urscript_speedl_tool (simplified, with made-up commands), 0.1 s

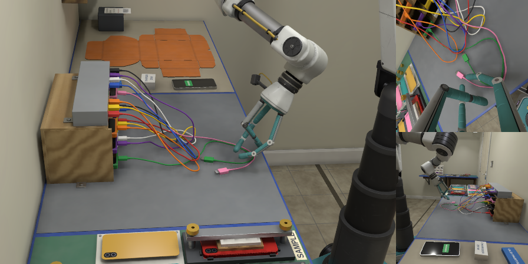R 137 689 1102, -54 82 -19, 77 57 27, 46, tips 0 53 154, 16 9 200, -15 9 200. Base. Camera 1596, 3 50 86, 100 -5 0

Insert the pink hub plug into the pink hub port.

speedl(in_tool([-0.019, -0.031, 0.086, 0.00, -0.05, -0.08]), a=5)
rq_move(187)
set_thumb([0.000, 0.000, 0.000])
set_index([0.000, 0.000, 0.000])
set_middle([0.000, 0.000, 0.000])
set_base([0.000, 0.000, 0.00])
